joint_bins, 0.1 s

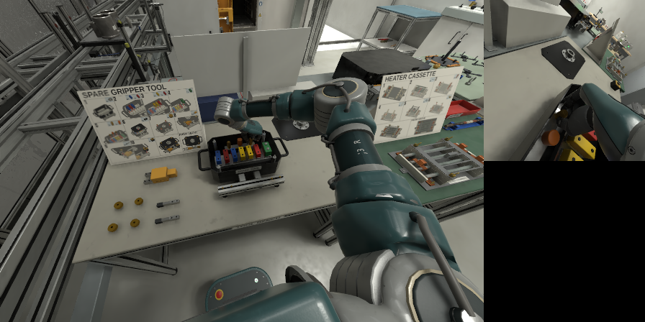R joints 92 30 -112 81 68 -96 137, 608 -212 910, 3 -1 -100, 10 -99 1, 3, tips 15 35 124, 16 60 125, 7 45 63, -10 43 56, -22 42 51. Torso joints 710. Base. Head -17 52. Camera 123 -24 1424, 59 -18 -79, -29 -96 0

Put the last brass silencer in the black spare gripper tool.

127 128 128 127 128 129 128 0 128 128 128 128 128 128 128 128 128 128 128 128 128 128 128 128 128 128 128 128 128
